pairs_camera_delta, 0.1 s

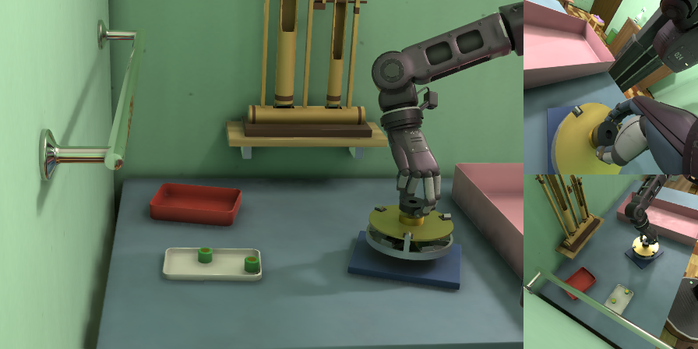R 237 43 1219, -10 88 47, 41 47 -79, 35, tips 11 16 104, 21 63 106, 6 64 105, -9 36 47, -18 35 43. Base. Camera 1373, 4 -93 -36

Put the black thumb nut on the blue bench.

position x=-1 y=-7 z=-3 rotation rx=+0.0 ry=+0.1 rz=+0.0 grip=-15 thumb thumb_x=+1 thumb_y=+17 thumb_z=-4 index index_x=-1 index_y=-9 index_z=-2 middle middle_x=-1 middle_y=-10 middle_z=-3 ring ring_x=+0 ring_y=+0 ring_z=+0 little little_x=+0 little_y=+0 little_z=+0 | base forward=+0 left=+0 turn_left=+0.0
